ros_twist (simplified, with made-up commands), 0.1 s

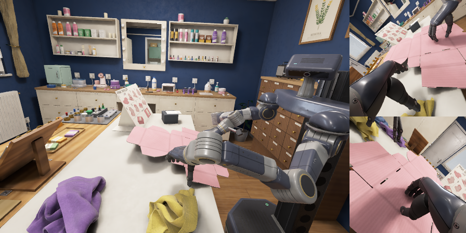R 500 33 815, 24 1 -97, 95 21 24, 37, tips 15 20 124, 21 72 125, 4 72 125, -12 73 122, -28 75 109. L 627 285 872, 9 -19 -98, -40 89 -21, 96, tips 15 12 123, 21 -101 126, 4 -106 125, -13 -107 122, -28 -105 102. Base. Camera 667 796 1251, 0 -95 -32, -100 -1 5

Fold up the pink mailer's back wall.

right_twist: {linear: {x: -0.005, y: 0.000, z: -0.004}, angular: {x: 0.01, y: -0.67, z: 0.01}}
right_gripper: {position: 0.036}
right_thumb: {thumb_x: 0.000, thumb_y: 0.000, thumb_z: 0.000}
right_index: {index_x: 0.000, index_y: 0.000, index_z: 0.000}
right_middle: {middle_x: 0.000, middle_y: 0.000, middle_z: 0.000}
right_ring: {ring_x: 0.000, ring_y: 0.000, ring_z: 0.000}
right_little: {little_x: 0.000, little_y: 0.000, little_z: 0.000}
left_twist: {linear: {x: 0.000, y: 0.000, z: 0.000}, angular: {x: 0.00, y: 0.00, z: 0.00}}
left_gripper: {position: 0.096}
left_thumb: {thumb_x: 0.000, thumb_y: 0.000, thumb_z: 0.000}
left_index: {index_x: 0.000, index_y: 0.000, index_z: 0.000}
left_middle: {middle_x: 0.000, middle_y: 0.000, middle_z: 0.000}
left_ring: {ring_x: 0.000, ring_y: 0.000, ring_z: 0.000}
left_little: {little_x: 0.000, little_y: 0.000, little_z: 0.000}
cmd_vel: {linear: {x: 0.000, y: 0.000}, angular: {z: 0.00}}
